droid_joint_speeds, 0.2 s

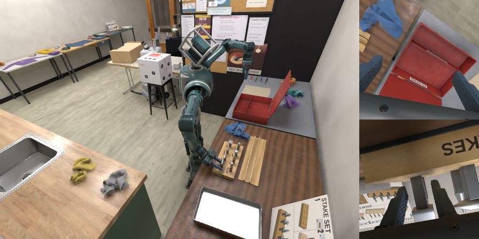R joints 57 97 -143 117 -65 -69 155, 227 -504 60, 85 -30 -42, 34 94 0, 38. L joints 125 32 -96 99 121 -98 68, 403 107 428, 0 0 -100, 0 100 0, 110. Torso joints 506. Base. Camera 121 -1238 1005, -16 78 -61, 99 14 -7

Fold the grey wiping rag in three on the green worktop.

[-0.54, 0.07, 0.43, 0.18, 0.03, -0.07, -0.06, 0.66, 0.03, -0.01, -0.02, -0.03, 0.03, -0.01, -0.02, 0.00, -0.010, 0.000, 0.000, 0.00]
